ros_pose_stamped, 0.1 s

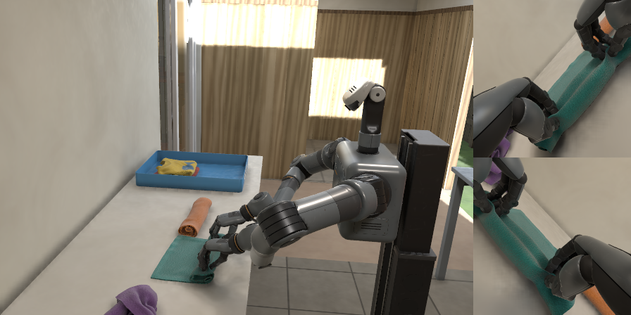R 523 -101 839, 32 -2 -95, 93 21 31, 1, tips 18 42 121, 25 59 125, 6 60 125, -13 53 121. L 528 70 840, 32 -2 -95, -89 33 -30, 1, tips 18 -43 121, 25 -60 125, 6 -60 125, -13 -54 121. Base. Camera 332 1263 1605, 9 -95 -30, -99 -11 3
right_pose: {position: {x: 0.5227, y: -0.1011, z: 0.8392}, orientation: {x: 0.623, y: 0.765, z: 0.094, w: 0.134}}
right_gripper: {position: 0.0005}
right_thumb: {thumb_x: 0.0180, thumb_y: 0.0424, thumb_z: 0.1210}
right_index: {index_x: 0.0246, index_y: 0.0591, index_z: 0.1246}
right_middle: {middle_x: 0.0056, middle_y: 0.0596, middle_z: 0.1248}
right_ring: {ring_x: -0.0131, ring_y: 0.0532, ring_z: 0.1206}
left_pose: {position: {x: 0.5284, y: 0.0696, z: 0.8404}, orientation: {x: -0.569, y: 0.807, z: -0.099, w: 0.127}}
left_gripper: {position: 0.0010}
left_thumb: {thumb_x: 0.0177, thumb_y: -0.0426, thumb_z: 0.1209}
left_index: {index_x: 0.0247, index_y: -0.0602, index_z: 0.1246}
left_middle: {middle_x: 0.0056, middle_y: -0.0599, middle_z: 0.1246}
left_ring: {ring_x: -0.0132, ring_y: -0.0544, ring_z: 0.1212}
base: {forward: 0.0000, left: 0.0000, turn_left: 0.000}

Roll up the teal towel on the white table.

right_pose: {position: {x: 0.5036, y: -0.1001, z: 0.8403}, orientation: {x: 0.628, y: 0.771, z: 0.060, w: 0.087}}
right_gripper: {position: 0.0000}
right_thumb: {thumb_x: 0.0210, thumb_y: 0.0673, thumb_z: 0.1082}
right_index: {index_x: 0.0226, index_y: 0.0387, index_z: 0.1157}
right_middle: {middle_x: 0.0056, middle_y: 0.0485, middle_z: 0.1198}
right_ring: {ring_x: -0.0132, ring_y: 0.0532, ring_z: 0.1205}
left_pose: {position: {x: 0.5098, y: 0.0709, z: 0.8417}, orientation: {x: -0.573, y: 0.813, z: -0.064, w: 0.081}}
left_gripper: {position: 0.0000}
left_thumb: {thumb_x: 0.0208, thumb_y: -0.0670, thumb_z: 0.1086}
left_index: {index_x: 0.0227, index_y: -0.0403, index_z: 0.1166}
left_middle: {middle_x: 0.0056, middle_y: -0.0491, middle_z: 0.1196}
left_ring: {ring_x: -0.0132, ring_y: -0.0535, ring_z: 0.1212}
base: {forward: -0.0002, left: 0.0000, turn_left: 0.000}
